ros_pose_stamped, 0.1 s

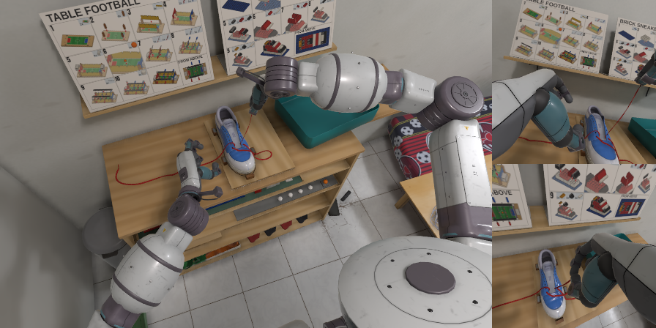R 814 -10 1082, 6 33 -94, 79 -59 -16, 0, tips 24 49 133, 32 62 134, 9 56 79. L 750 177 998, 52 -62 -58, -85 -33 -40, 35, tips 23 -20 142, 23 -96 143, 8 -54 93. Base. Camera 176 271 1826, 51 -20 -84, -37 -93 0
right_pose: {position: {x: 0.8140, y: -0.0096, z: 1.0820}, orientation: {x: -0.887, y: -0.429, z: -0.101, w: 0.136}}
right_gripper: {position: 0.0000}
right_thumb: {thumb_x: 0.0245, thumb_y: 0.0486, thumb_z: 0.1328}
right_index: {index_x: 0.0318, index_y: 0.0621, index_z: 0.1344}
right_middle: {middle_x: 0.0089, middle_y: 0.0562, middle_z: 0.0785}
left_pose: {position: {x: 0.7498, y: 0.1766, z: 0.9975}, orientation: {x: 0.681, y: -0.572, z: 0.450, w: 0.081}}
left_gripper: {position: 0.0351}
left_thumb: {thumb_x: 0.0233, thumb_y: -0.0195, thumb_z: 0.1420}
left_index: {index_x: 0.0233, index_y: -0.0955, index_z: 0.1429}
left_middle: {middle_x: 0.0083, middle_y: -0.0545, middle_z: 0.0929}
base: {forward: 0.0000, left: 0.0000, turn_left: 0.000}

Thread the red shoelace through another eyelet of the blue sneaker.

right_pose: {position: {x: 0.8127, y: -0.0420, z: 1.0978}, orientation: {x: -0.923, y: -0.307, z: -0.119, w: 0.200}}
right_thumb: {thumb_x: 0.0257, thumb_y: 0.0570, thumb_z: 0.1285}
right_index: {index_x: 0.0306, index_y: 0.0539, index_z: 0.1290}
right_middle: {middle_x: 0.0090, middle_y: 0.0562, middle_z: 0.0784}
left_pose: {position: {x: 0.7574, y: 0.1464, z: 1.0087}, orientation: {x: 0.668, y: -0.580, z: 0.454, w: 0.106}}
left_gripper: {position: 0.0264}
left_thumb: {thumb_x: 0.0243, thumb_y: -0.0259, thumb_z: 0.1332}
left_index: {index_x: 0.0252, index_y: -0.0866, index_z: 0.1350}
left_middle: {middle_x: 0.0083, middle_y: -0.0545, middle_z: 0.0936}
base: {forward: -0.0001, left: -0.0001, turn_left: 0.000}
